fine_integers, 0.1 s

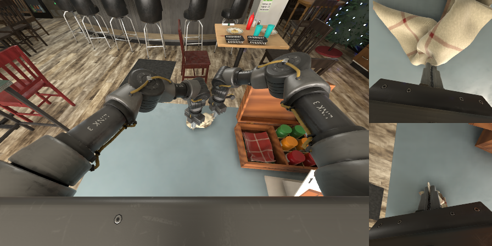R 629 -196 48, 5 -6 -100, -88 -47 -2, 3. L 551 -56 37, 0 0 -100, -69 -72 0, 3. Base. Head 0 54. Camera 123 0 662, 58 0 -81, 0 -100 0
62900,-19551,4814,26701,-16081,1174,318,55078,-5600,3712,-29125,11751,45,283,0,0,0,-14,9500

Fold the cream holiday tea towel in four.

62636,-19313,6831,26702,-16079,1171,455,54441,-4994,5850,-29050,11952,38,416,-3,0,-2,-10,9501
